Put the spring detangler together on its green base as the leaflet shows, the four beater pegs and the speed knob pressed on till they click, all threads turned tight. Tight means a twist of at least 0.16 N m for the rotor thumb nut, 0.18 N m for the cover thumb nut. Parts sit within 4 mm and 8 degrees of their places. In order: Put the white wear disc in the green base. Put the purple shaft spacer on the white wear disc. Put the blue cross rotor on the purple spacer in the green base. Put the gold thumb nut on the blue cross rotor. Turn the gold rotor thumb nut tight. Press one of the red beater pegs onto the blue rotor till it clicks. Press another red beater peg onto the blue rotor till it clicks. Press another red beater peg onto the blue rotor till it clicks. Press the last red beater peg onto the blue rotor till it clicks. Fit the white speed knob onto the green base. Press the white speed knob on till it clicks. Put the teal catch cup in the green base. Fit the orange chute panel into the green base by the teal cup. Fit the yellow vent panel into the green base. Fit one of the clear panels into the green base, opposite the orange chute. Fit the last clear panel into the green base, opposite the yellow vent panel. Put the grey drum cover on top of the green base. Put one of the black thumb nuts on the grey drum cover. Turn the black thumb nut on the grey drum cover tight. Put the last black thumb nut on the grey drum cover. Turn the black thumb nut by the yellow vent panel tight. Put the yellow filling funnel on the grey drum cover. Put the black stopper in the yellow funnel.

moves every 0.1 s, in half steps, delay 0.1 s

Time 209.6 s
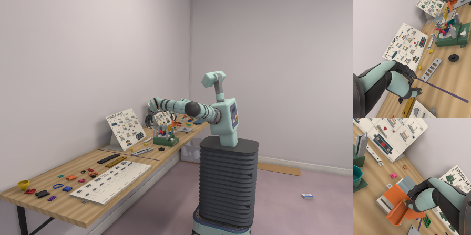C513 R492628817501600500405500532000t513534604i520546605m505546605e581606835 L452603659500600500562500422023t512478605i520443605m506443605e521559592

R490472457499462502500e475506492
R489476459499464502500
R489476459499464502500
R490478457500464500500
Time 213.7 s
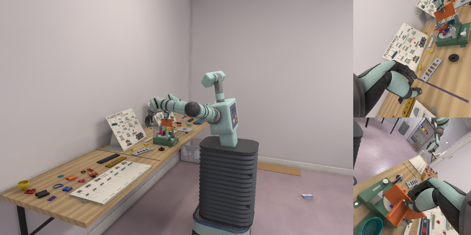C513 R477616768498600497463497407000t513533604i520546605m506545605e546605813 L452603659500600500562501422023t512478605i520443605m506443605e521560592

hold
R501496503500498500500
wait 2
R504498500
hold
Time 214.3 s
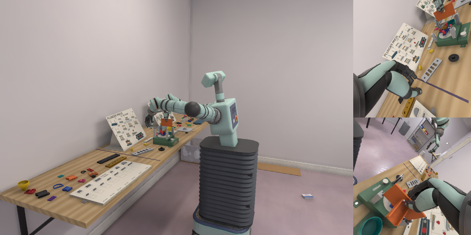C513 R477616768498600497464497407000t513533604i520546605m506545605e546605813 L452603659500600500562500422023t512478605i520443605m506443605e521560592

hold
hold
R502500501
R502502501
R504504502
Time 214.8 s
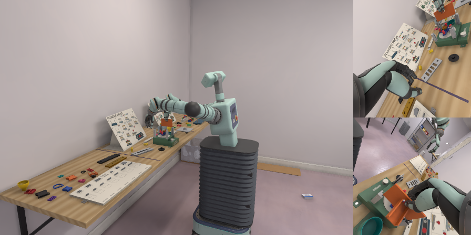C513 R477617768498600497464497407000t513533604i520546605m506545605e546605813 L452603659500600500562501422023t512478605i520443605m506443605e521560592

R504506500
R503506499
R502504501
Re496510494
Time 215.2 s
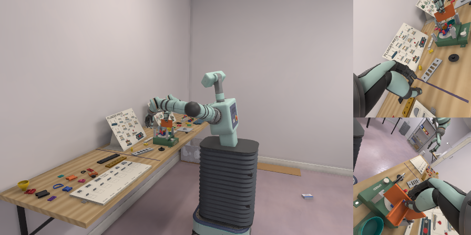C513 R477619768498600497464497407000t513533604i520546605m506545605e546606813 L452603659500600500562500422023t512478605i520443605m506443605e521560592

hold
hold
R504510502
R504528502
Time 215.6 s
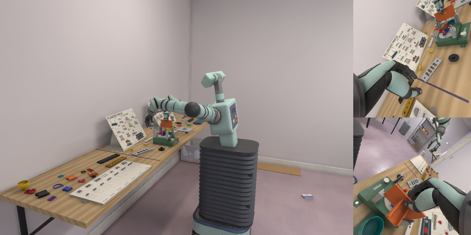C513 R477619768498600497464497407000t513533604i520546605m506545605e546607813 L451603659500600500562501422023t512478605i520443605m506443605e521560592

R504536500
R504538502
R504536502
R504536502
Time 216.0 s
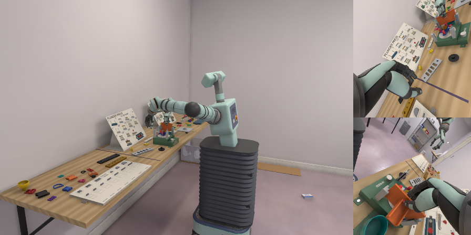C513 R477628769498600497464497407000t513533604i520546605m506545605e548614812 L452603659500600500562500422023t512478605i520443605m506443605e521560592

R503532499
R502526501
R504512502
hold
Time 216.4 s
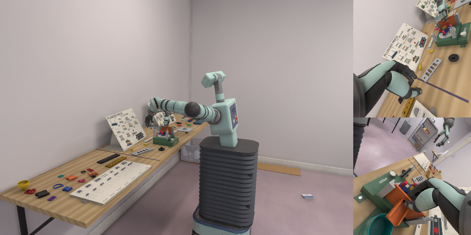C513 R477634768498600497464497407000t513533604i520546605m506545605e549617811 L452603659500600500562500422023t512478605i520443605m506443605e521560592

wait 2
Rt501504499i499498500m499497499
Rt500499500i500499500m500499500
Ri500501500m500501500
Rt500499500i500502500m500502500
Rt500498500i500503500m500503500
Rt500497500i500503500m500503500
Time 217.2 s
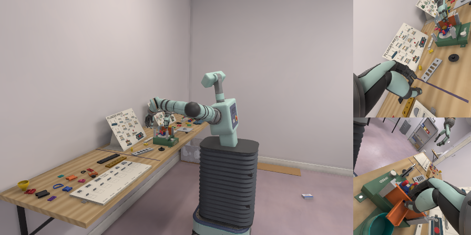C513 R477635768498600497464497407003t513532604i520547605m506547605e549617811 L452603659500600500562500422023t512478605i520443605m506443605e521560592

Rt500494500i500505500m500506500
hold
hold
hold
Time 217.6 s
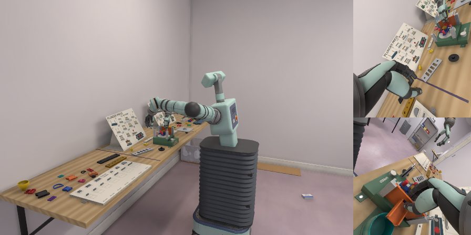C513 R477635769498600497464497407013t513527604i520552605m506552605e550617811 L452603659500600500562500422023t512478605i520443605m506443605e521560592

R502486501i500501500
R502466501
R504454506499504502500
R505454513499510502500
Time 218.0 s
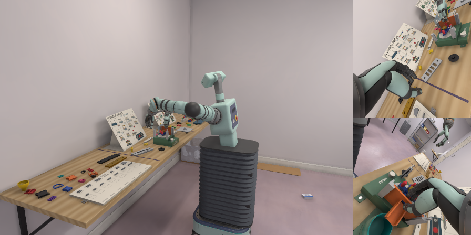C513 R477632769498600497464497407015t513526604i520553605m506553605e549615811 L452603659500600500562500422023t512478605i520443605m506443605e521560592

R505468525500520500500t500496501i500503500m500503500
R505486538501530498500
R505498545500534500500e524510519
R505504547500536500500e528514516
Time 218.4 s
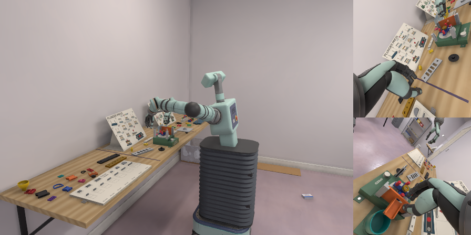C513 R478626775498600498448497415021t513523605i520556605m506556605e553613817 L452603659500600500562501422023t512478605i520443605m506443605e521560592

R506506546501538498500
R506506546503538499500
R506508546502536501500
R506506546500536500500
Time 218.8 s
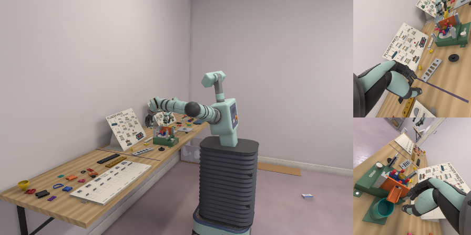C513 R478627784498600499428498430022t513522605i520556605m506556605e558614820 L452603659500600500562500422023t512478605i520443605m506443605e521560592

R505506545500536500500
R504506547500538500500
R505506547500538500500
R506506546501536498500
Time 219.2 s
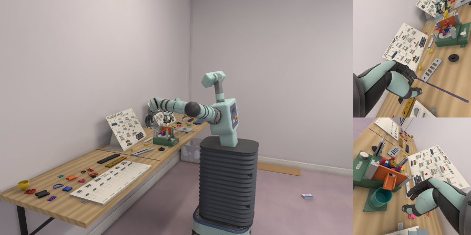C513 R479629794498600500412498453022t513522605i520556605m506556605e564615824 L452603659500600500562500422023t512478605i520443605m506443605e521560592

R506506546501536498500e515506505
R505506545502536501500
R505506545502538501500
R506506546501538498500
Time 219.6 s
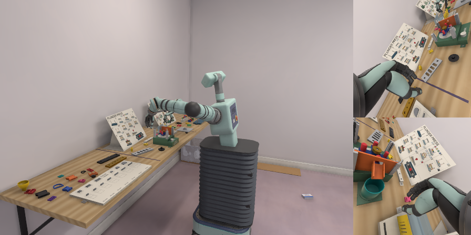C513 R480631804499600500402499479022t513522605i520556605m506556605e569616826 L452603659500600500562501422023t512478605i520443605m506443605e521560592

R506506546501536498500
R505506545500536500500
R505506545500538500500
R505508545500538500500
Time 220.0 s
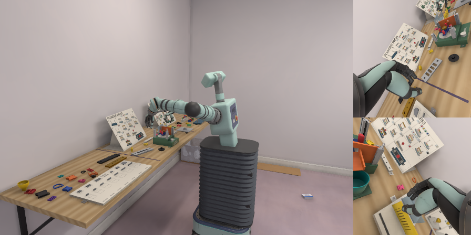C513 R480633814500600500400500508022t513522605i520556605m506556605e571615828 L452603659500600500562500422023t512478605i520443605m506443605e521560592

R505512543500534500500
R505520538501530498500
R505534527503522499500
R502548514502512501500
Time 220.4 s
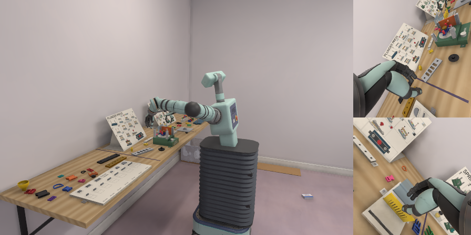C513 R481637824500600500406500533022t513522605i520556605m506556605e573615828 L452603659500600500562500422023t512478605i520443605m506443605e521560592

R502550505
R504540502500502500500
R504524500
R503508499
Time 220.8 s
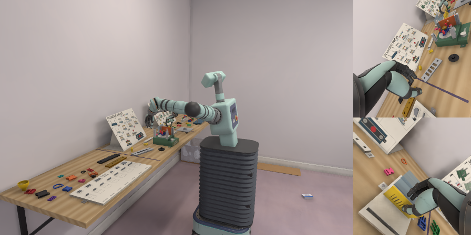C513 R481647826501600500408500539022t513522605i520556605m506556605e574620827 L452603659500600500562500422023t512478605i520443605m506443605e521560592

hold
hold
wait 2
R501496498
hold
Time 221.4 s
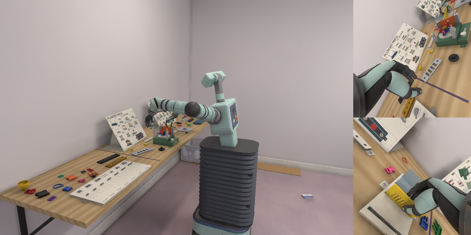C513 R481649826501600501408500539022t513522605i520556605m506556605e575620826 L452603659500600500562500422023t512478605i520443605m506443605e521560592

hold
hold
R502498501499500502500
R502500501t500505500i500497500m500497500
Rt500507500i500495500m500494500
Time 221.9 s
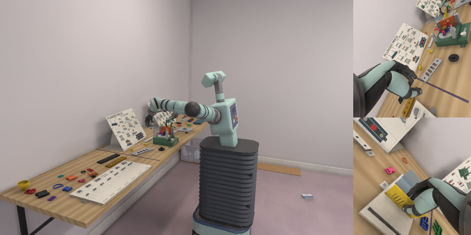C513 R481649826500600500408500539022t513522605i520556605m506556605e575621826 L452603659500600500562500422023t512478605i520443605m506443605e521560592

R502498501t500507500i500495500
Rt500507500i500494500m500494500
Rt500506500i500494500m500494500
Rt499506500i500494500m500494500
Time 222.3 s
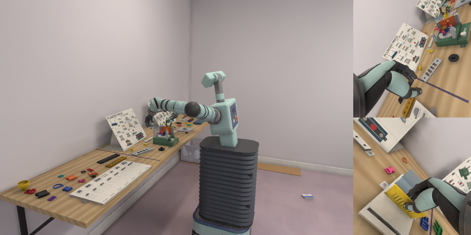C513 R481649826500600500408500539008t513530605i520550606m506550606e575621826 L452603659500600500562500422023t512478605i520443605m506443605e521560592

Rt499506500i500494500m500494500
Rt500502499i500495500m500498499
Rt501507497i499498499m499497498
Rt501511495i498497497m499496497
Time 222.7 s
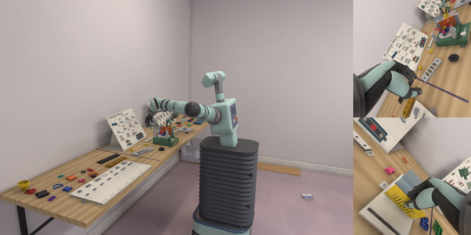C513 R481649826500600500408500539001t513532606i521545606m506546606e575621826 L452603659500600500562501422023t512478605i520443605m506443605e521560592

Rt501514495i498496497m499495497
hold
Rt501512496
hold
Rm500494497
hold
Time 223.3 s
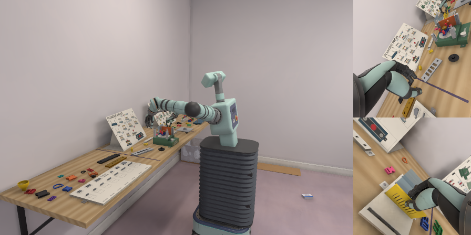C513 R481649826500600500408500539000t513534605i520546605m505546605e575621826 L452603659500600500562500422023t512478605i520443605m506443605e521560592

hold
R503484499
R503468499
R502448501
R501432498
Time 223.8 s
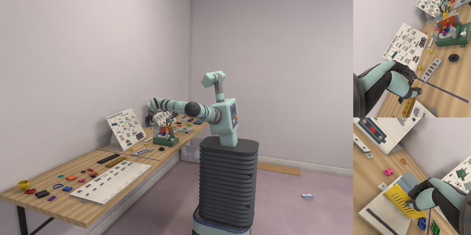C513 R481645826500600500408500539000t513534605i520546605m505546605e574619827 L452603659500600500562500422023t512478605i520443605m506443605e521560592

R500416496
R498408490
R493414474
R487424454
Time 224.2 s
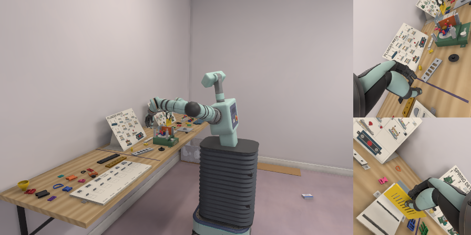C513 R480627824500600500408500539000t513534605i520546605m505546605e571611829 L452603659500600500562500422023t512478605i520443605m506443605e521560592

R481438435
R476450423501500503500e445482475
R473458415501498503500e441486466
R471460410
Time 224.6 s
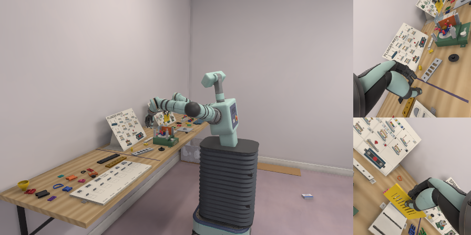C513 R475615809499600501408499539000t513534605i520546605m505546605e561605826 L452603659500600500562500422023t512478605i520443605m506443605e521560592

R472458408499498502500
R472460408
R473460411
R472460412501500503500
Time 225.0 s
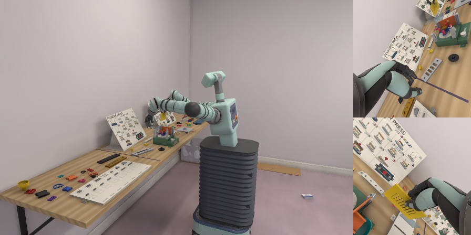C513 R468607789498600501408498538000t513534605i520546605m505546605e548599818 L452603659500600500562500422023t512478605i520443605m506443605e521560592

R474462413
R477468417499498502500
R478484422
R479504429e469504446
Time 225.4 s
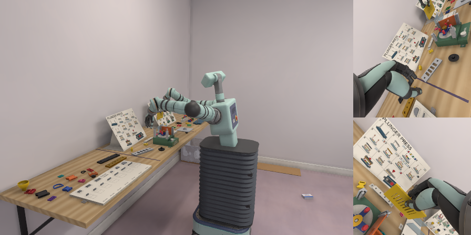C513 R462600770498600501407497538000t513534605i520546605m505546605e536591806 L451603659500600500562500422023t512478605i520443605m506443605e521560592

R486532451
R493550474
R498546490
R504532497
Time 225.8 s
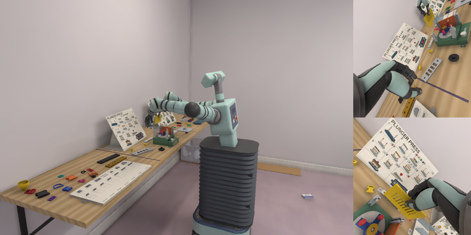C513 R458608760498600501407497537000t513534605i520546605m505546605e532594798 L451603659500600500562500422023t512478605i520443605m506443605e521560592

R504514500501500503500
R504502502
R504498502
hold
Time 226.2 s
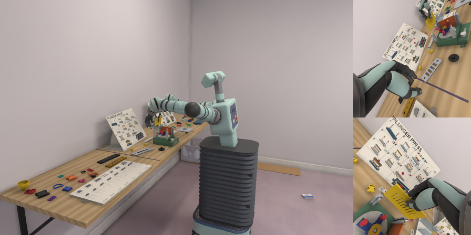C513 R458612760496600501407496537000t513534605i520546605m505546605e533597798 L452603659500600500562501422023t512478605i520443605m506443605e521560592

hold
hold
hold
R505496503
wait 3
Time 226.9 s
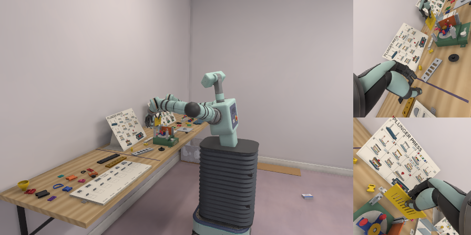C513 R458611761496600501407496537000t513534605i520546605m505546605e533597798 L452603659500600500562500422023t512478605i520443605m506443605e521560592

R502508501500498500500
R502520501
R502522501
R502516501
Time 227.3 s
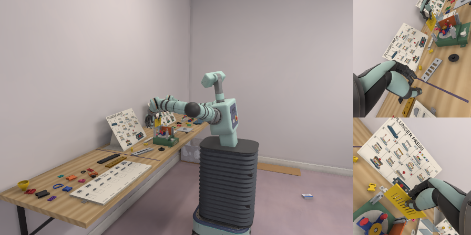C513 R458615761497600501407496537000t513534605i520546605m505546605e533599799 L452603659500600500562500422023t512478605i520443605m506443605e521560592

R504506502
hold
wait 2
R502498501
R502500501
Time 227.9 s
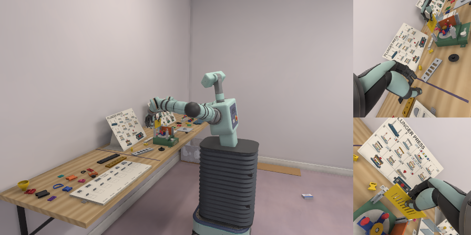C513 R458617761496600502407496537000t513534605i520546605m505546605e534600799 L452603659500600500562501422023t512478605i520443605m506443605e521560592

R504504500
R504506500
R504506502
R504504502
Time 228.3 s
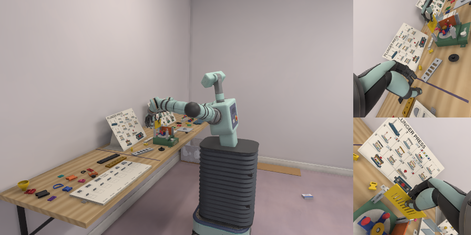C513 R458618761497600501407496537000t513534605i520546605m505546605e534601799 L452603659500600500562500422023t512478605i520443605m506443605e521560592

R502502501t502511496
hold
hold
hold
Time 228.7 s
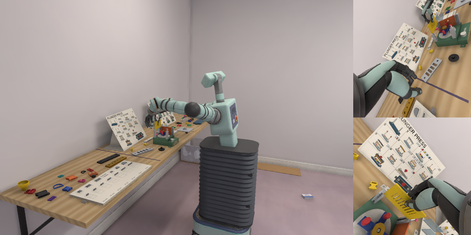C513 R458619761496600501407496537000t513534605i520546605m505546605e534602799 L452603659500600500562500422023t512478605i520443605m506443605e521560592

R504512500
R504528502
R504536502
R504536502
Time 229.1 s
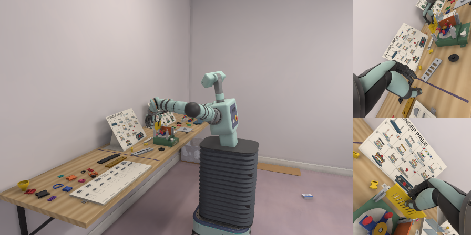C513 R458623761496600501407496537000t513534605i520546605m505546605e535604799 L452603659500600500562501422023t512478605i520443605m506443605e521560592

R503536499
R503536499
R504532502
R504524502
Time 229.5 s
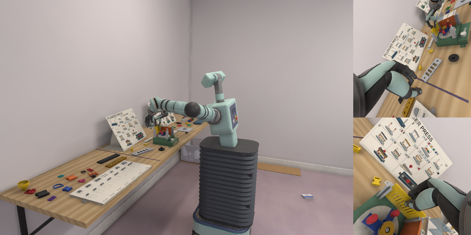C513 R458631761497600502407496537000t513534605i520546605m505546605e537608799 L452603659500600500562500422023t512478605i520443605m506443605e521560592

R504512500
hold
hold
R502498501t501508497i499496498m499495498
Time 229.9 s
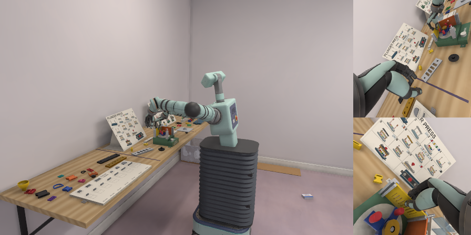C513 R458635761496600501407496537000t513534604i520546605m505546605e537610799 L452603659500600500562501422023t512478605i520443605m506443605e521560592

Rt500503499i500498499m500498499
Rt500499500i500501500m500501500
Rt500499500i500502500m500502500
Rt500498500i500502500m500502500
Rt500498500i500503500m500503500
Rt500494500i500505500m500505500
Rt500493500m500505500
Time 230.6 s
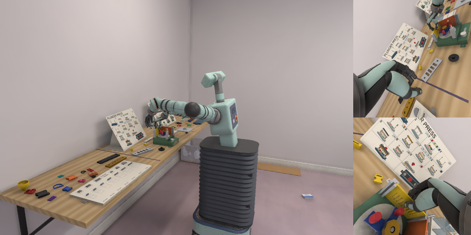C513 R458635761496600501407496537005t513532605i520549605m505548605e537610799 L452603659500600500562500422023t512478605i520443605m506443605e521560592

hold
Rt500497500
R504494502
R504476502
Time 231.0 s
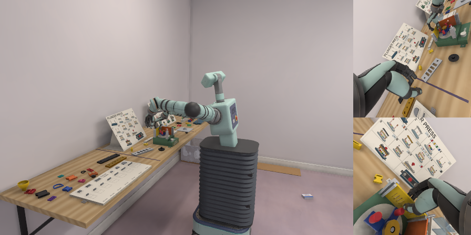C513 R458635761496600501407496537015t513526605i520553605m505553605e537610799 L452603659500600500562501422023t512478605i520443605m506443605e521560592

R504454502
R504438509
R506434523t500498500i500503500m500502500
R509452545t500497500m500503500
